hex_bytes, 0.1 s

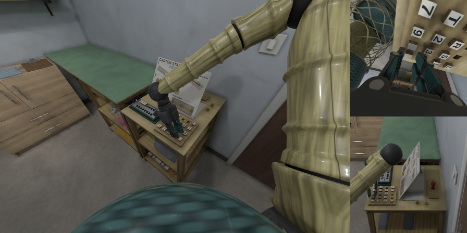R 8 492 370, 34 90 -25, 60 -1 80, 29. Head -5 46. Camera 564, 0 71 70, 100 0 0

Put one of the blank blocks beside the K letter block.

80F803810800800800BD4800800
